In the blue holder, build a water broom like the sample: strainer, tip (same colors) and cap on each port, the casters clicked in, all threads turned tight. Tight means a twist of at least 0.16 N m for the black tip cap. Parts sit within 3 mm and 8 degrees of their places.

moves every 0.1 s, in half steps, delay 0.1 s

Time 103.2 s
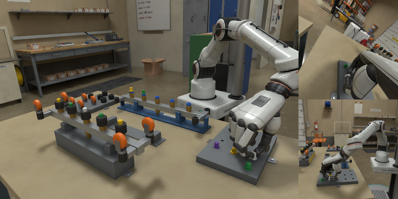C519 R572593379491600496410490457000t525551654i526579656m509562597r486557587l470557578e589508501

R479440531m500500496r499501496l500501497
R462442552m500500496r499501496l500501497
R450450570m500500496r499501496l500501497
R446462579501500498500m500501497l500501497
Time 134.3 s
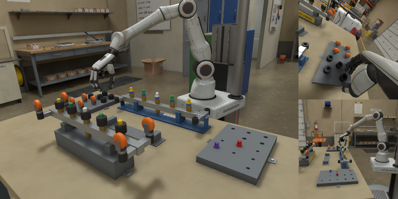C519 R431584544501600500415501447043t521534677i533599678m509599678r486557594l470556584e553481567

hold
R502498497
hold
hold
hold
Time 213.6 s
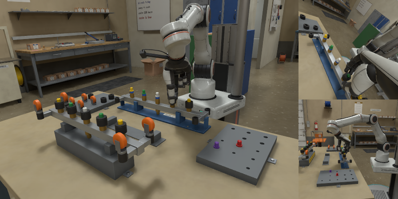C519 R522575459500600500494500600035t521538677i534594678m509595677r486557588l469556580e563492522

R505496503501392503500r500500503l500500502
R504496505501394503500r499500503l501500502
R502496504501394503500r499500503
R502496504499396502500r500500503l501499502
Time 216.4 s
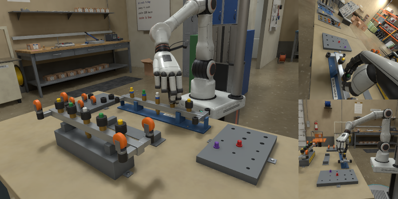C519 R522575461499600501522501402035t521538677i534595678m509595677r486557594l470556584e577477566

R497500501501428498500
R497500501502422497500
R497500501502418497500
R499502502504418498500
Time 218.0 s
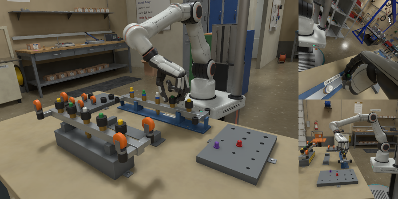C519 R521575460500600502600501492027t522543677i534591678m509591678r486557594l470556584e552488535

R499496502500508500500t501510497i499494498m500495498r500500496l501500496
R501498503500512500500t500508498i499495499r500500496
R499498504500534500500t501509498i499495499r500500496l501501496
R501498506499562502500r500500496l501501496
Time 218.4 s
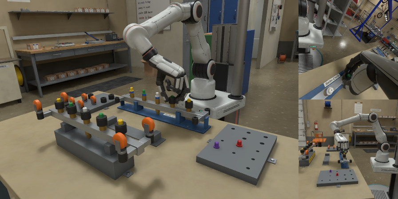C519 R521575460500600502598501482024t521545676i533590677m509590677r486557590l470556581e552488536

R501498506497578501500t502511498i499494499m500495499r500501496
R501496506497582501500t502512497m500494498r500501496l500501497
R501498506496582502500t502514496i499493498m500493497r500501496l500501497
R503498507498582503500r500501496l500501497
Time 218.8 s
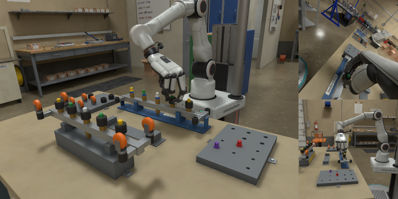C519 R521575460501600503567502426023t521546676i534590678m509590677r486557584l470558576e563480551

R501498506498578503500t502513496l500501497
R502498504496572502500r499502498
R502498504498566503500
R502498504498558503500
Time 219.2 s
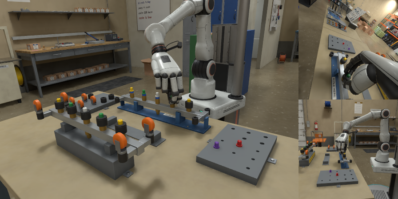C519 R522575461502600502524502403023t521546676i534590678m509590677r486559581l469559573e573478561

R502498504498554503500r500502499l500501499
R502498504498548503500
R501498503499542504500
R501498503501538503500
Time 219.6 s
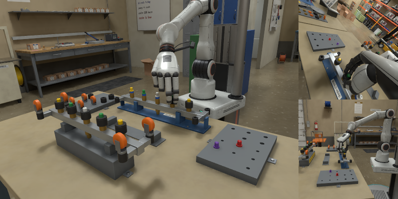C519 R522575461501600501481501402023t521546676i534590678m509590677r486561580l469560572e582478572

R501498503501534503500
R501498503501532503500
R501498503501532503500
R501498503500530500500
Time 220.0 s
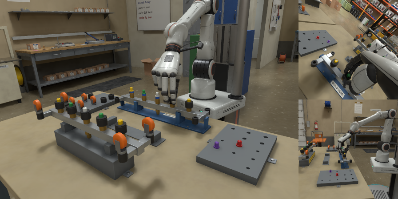C519 R522575461500600501459501409023t522546676i534590678m509590677r486561580l469560572e584478575

R501498503500528500500
R501498503502530501500
R502498501502532501500
R502498501501532503500
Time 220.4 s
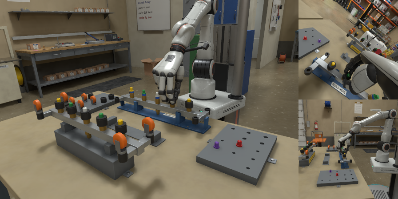C519 R522575460500600501439501421023t522546676i534590678m509590677r486561580l469560572e584478577

R501498503500538500500
R501498503500542500500
R502498501502550501500
R500498500502560501500
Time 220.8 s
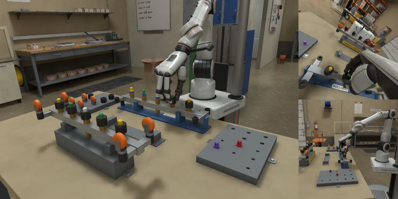C519 R523575460500600500415500447023t522546676i534590678m509590677r486561580l469560572e582478575

R500498500502574501500t503513496i498492498m499493498
R500498500502586501500
R500500500503592499500
R499500497503594499500
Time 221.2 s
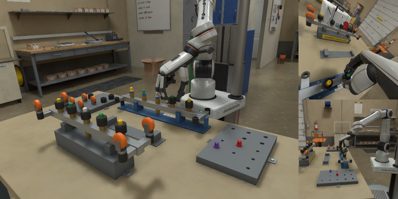C519 R522575460499600499400499506023t523546676i533590678m508589677r486561580l469560572e577478560

R499498497504598498500
R498498499504602498500
R498500499502604497500
R498500499501606498500
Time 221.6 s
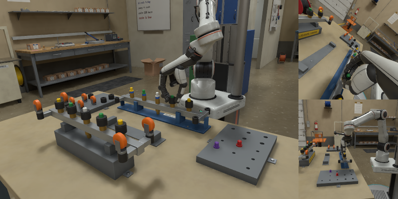C519 R522575459498600500433499574023t523545676i533590678m508589677r486561580l469560572e572483536

R497500501502606497500
R497500501501606496500t501514496
R497500501499606497500
R496498502499604497500
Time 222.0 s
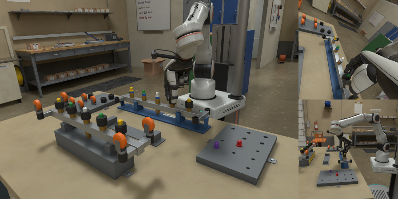C519 R522575459497600501507499600022t522546676i533590678m508589677r486561580l469560572e562493521

R498498503498602496500
R498498503498596496500
R498498503498586496500
R498498503497574498500
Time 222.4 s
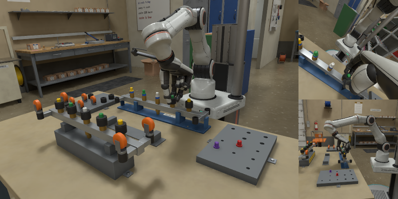C519 R521575460498600503566499575022t522546676i533589678m508589677r486561580l469560572e554496520

R501498503495544497500
R501498503495516497500
hold
hold
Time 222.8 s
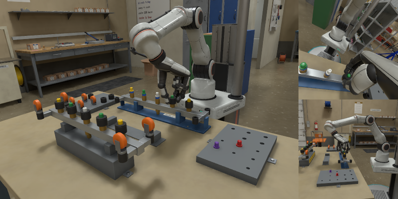C519 R521576460499600503585499553022t522546676i533589678m508589677r486561580l469560572e551495523

R501498503497526501500
R501498503497550501500
R498498503498536499500
R499498502498514499500
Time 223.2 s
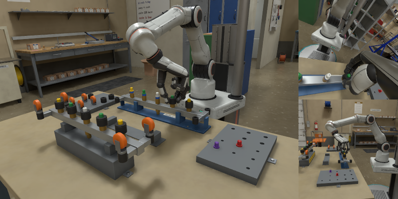C519 R521576460499600502594500534022t522546676i533589678m508589677r486561580l469560572e550493526

hold
hold
R501498503497496501500t501510497i499494498m500496498
R501496503499494502500t500503499i500498499m500499499
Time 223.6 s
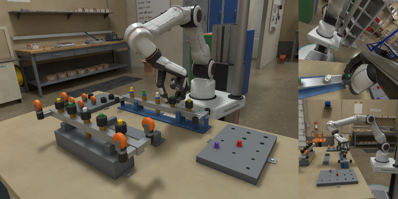C519 R521576460500600501595500532023t522546676i533590678m508589677r486561580l469560572e550493527

R501496503500492500500t500499500i500501500m500501500
R501498503500488500500t500499500i500501500m500501500
R501498503500470500500t500499500i500502500m500502500
R502498501500448500500t500498500i500502500m500502500
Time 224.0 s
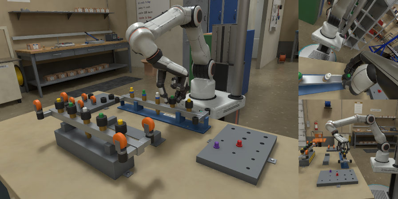C519 R521576460499600501592500540026t522544676i534591678m508591677r486561580l469560572e550493526

R503498499500432500500t500497500i500503500m500503500
R503500499502424501500
R502500501502416501500t500497500r500499502l501498504
R503498502502408501500r500497509l500498504
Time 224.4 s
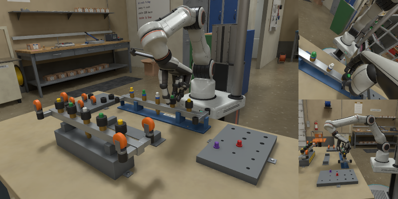C519 R521575459500600500559500581032t522541676i534594678m508594677r486561580l469560572e553495521

R503498502503400502500m501501500r500499507l501497508
R505498503503396502500t500499500r500499504l500499505
R505498503501396503500r500500503l500500504
R503498502501396503500l500500502
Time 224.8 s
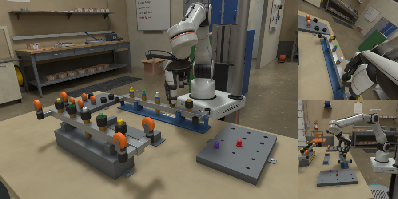C519 R522575459500600501487499599035t522539676i534595678m509595677r486559588l469556580e562492522

R502496504501396503500r500500503l501500502
R502496504501394503500r500500503l501500502
R504496505499396502500l501500502
R504496505499400502500r500499502
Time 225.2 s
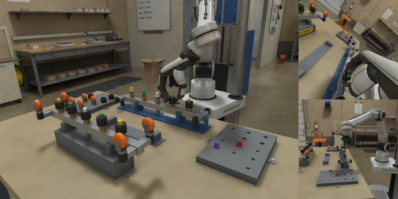C519 R522575459499600501420499560035t522539676i534595678m509595677r486558592l469557583e572483538

R501496506497404501500l500499501
R501496506497406501500r500499501l500499501
R501498506497408501500
R502498504497414501500
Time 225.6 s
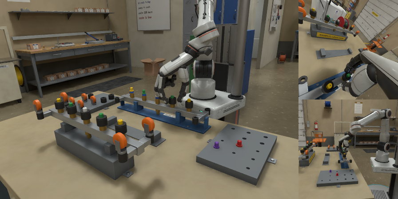C519 R522575460500600502402500482035t522539676i534595678m509595677r486557593l469555584e578477565

R499496504496424499500
R499496504496434499500
R499496504496446499500
R498498503496454499500
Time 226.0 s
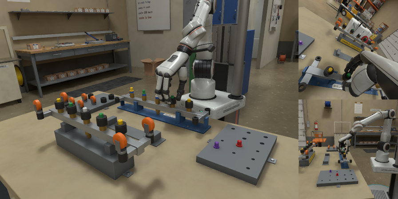C519 R523575460500600502423501437035t522539676i534595678m509595677r486557593l469555584e582478575

R496496502497462501500
R498498503497466501500
R499498502496470499500
R498498503497470498500
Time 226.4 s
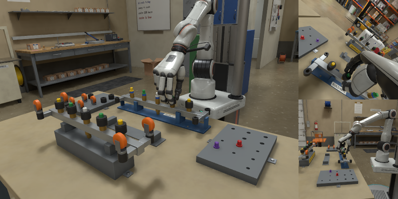C519 R522575461499600502441501419035t522539676i534595678m509595677r486557593l469555584e584478577

R498498503498472499500
R497498501498472499500
R499498502498472499500
R499498502498470499500
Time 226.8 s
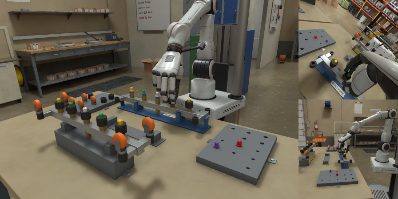C519 R522575461499600501463501407035t522539676i534595678m509595677r486557593l469555584e584478575

R499500502498468499500
R497500501501466498500
R497498501501462498500
R499498502498458499500
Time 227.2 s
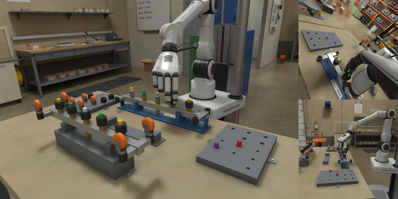C519 R522575461499600502485502401035t522539676i534595678m509595677r486557593l469555584e583478572

R499498502498452499500
R496500502499448497500
R496500502499444497500
R499500502501446498500
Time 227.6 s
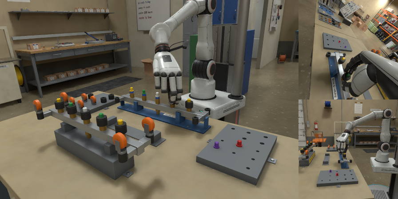C519 R522575461499600501522501403035t522539676i534595678m509595677r486557593l469555584e577477565

R499500502501466498500
hold
hold
hold
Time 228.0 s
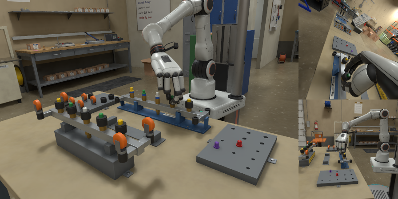C519 R522575461500600501542501409035t522539676i534595678m509595677r486557593l469555584e571478559

R501500503501504498500i500498500m500498500
R502500501501506498500t500506500i500492500m500492500
R502500501500506500500t500499500i500501500m500501500
R501500503500506500500t500506499i499498499m500499499r500500499l501500499
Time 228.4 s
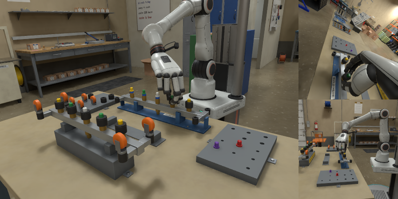C519 R522576461501600501539501408028t522541676i534591678m509591678r486557593l469555584e571478560

R499500504500508500500t501514496i499494497m499495497r500500496l501501496
R501498503500512500500t502526492i498486496m499487495
R502498501500526500500t502523493m499488496r500500496l501501496
R502496501499542502500i498487497r500500496l501501497
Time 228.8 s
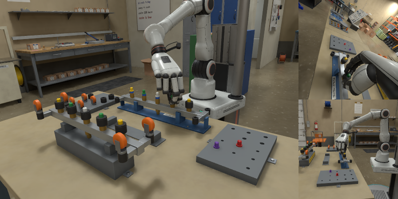C519 R522576461501600502531501405022t521547674i533590677m509590676r486557590l470556581e573478561

R502496504499550502500t503523493r500500496l501501497
R502498504499550502500t503524492i498486496m500488496r499501496l500501497
R501498503499546502500r499501496l500500497
R501498503501540503500r500501496l500501497
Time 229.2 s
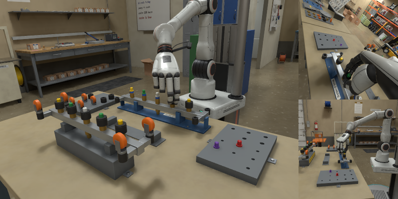C519 R522576461501600501491501400022t521547675i533590678m509590677r486558584l470558576e581477570

R501498503501536503500
R501498503501534503500r500501497l500501497
R501498503502532501500
R501498503502528501500r499502498
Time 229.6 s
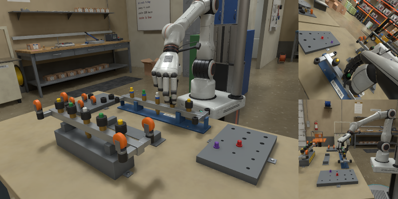C519 R522576461500600501468501405022t521547675i533590678m509590677r486558581l469559573e583478574

R501498503499528502500
R501498503499528502500
R501498503502526501500
R501498503502526501500
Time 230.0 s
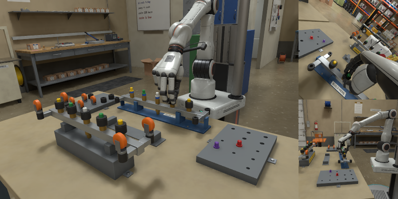C519 R522576461500600501446501416022t521547675i533590678m509590677r486560579l469559572e584478577

R502498501500528500500
R499498502500530500500
R499498502502534501500
R502498501502538501500
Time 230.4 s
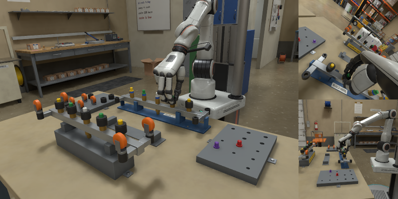C519 R522575460500600500431500428022t522547675i533590678m509590677r486560579l469559572e584478577

R502498501502544501500
R500498500501550498500
R500498500500558500500
R500498500502562501500
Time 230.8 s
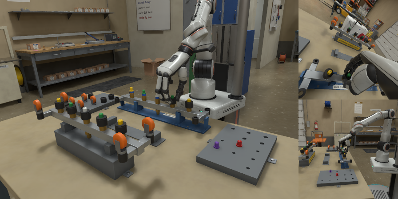C519 R523575460500600500407500462022t521547675i533590678m509590677r486560579l469559572e580478572

R499498502502540501500
R499498502503514499500
hold
hold
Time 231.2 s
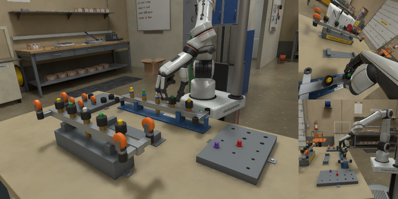C519 R523575460499600500402499480022t521547675i533590677m509590677r486560579l469559572e579477567

R501498503500530500500
R501498503500562500500
R500500500501576498500
R500500500501574498500
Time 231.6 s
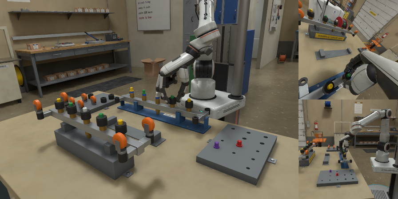C519 R523575460499600500401499510022t522547675i533590677m509589677r486560579l469559572e578478560

R499498502503546499500
R501498503503516499500
R501498503501502498500
hold
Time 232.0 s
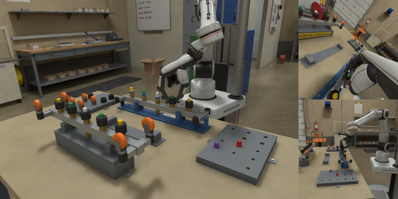C519 R522575459498600500407498538022t521547675i533590677m509589677r486560579l469559572e575480549

R501498503501504498500
R501498503501532498500t504524492r500502500
R499498502500562500500
R497500501500576500500
